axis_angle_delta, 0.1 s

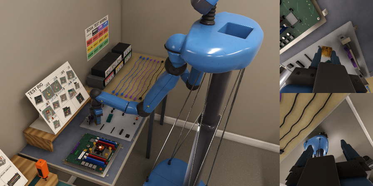R 360 -411 95, 0 0 -100, -29 -96 0, 94. L 527 344 61, 0 -1 -100, 88 -48 1, 33. Base. Camera -344 1247 1178, 42 -70 -58, -83 -55 5

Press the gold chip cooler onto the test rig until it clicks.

left position: -2.2 4.3 0.5; rotation: 0.03 0.03 1.00 15.2; gripper: 0.0
base: 0.0 0.0 0.0
